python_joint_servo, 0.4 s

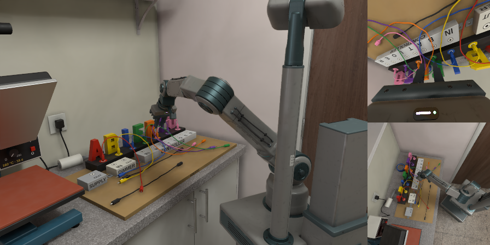R joints 94 -45 99 94 53 49 -14, 586 313 175, 53 9 -84, -17 99 0, 20. Torso joints 490. Base. Camera -651 690 568, 89 -36 -29, -38 -92 -2
arm.servo_j([1.648, -0.791, 1.729, 1.639, 0.922, 0.856, -0.242])
arm.gripper.move(0.020)
torso.move(0.490)
base.move(0.000, 0.000, 0.000)

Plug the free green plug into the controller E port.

arm.servo_j([1.802, -0.617, 1.813, 1.627, 0.765, 1.141, -0.589])
base.move(0.000, 0.000, -0.001)
